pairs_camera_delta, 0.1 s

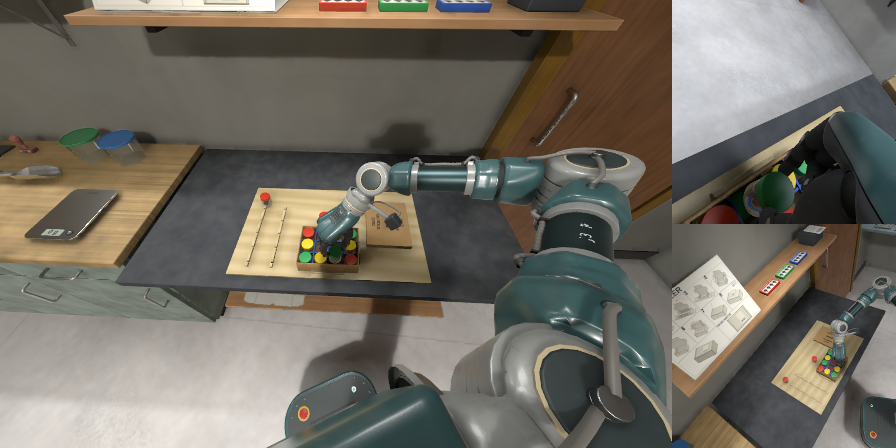R -2 70 597, 0 62 79, -89 36 -28, 18, tips 15 24 125, 15 70 126, 7 44 68, -10 41 61, -22 41 55. Base. Head -21 52. Camera 608, 0 -61 -79

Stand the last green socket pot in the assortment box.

position x=+0 y=+13 z=+17 grip=-15 thumb thumb_x=+0 thumb_y=+6 thumb_z=-1 index index_x=+1 index_y=-6 index_z=-1 middle middle_x=+0 middle_y=+0 middle_z=+0 ring ring_x=+0 ring_y=+0 ring_z=+0 little little_x=+0 little_y=+0 little_z=+0 | base forward=+0 left=+0 turn_left=+0.0
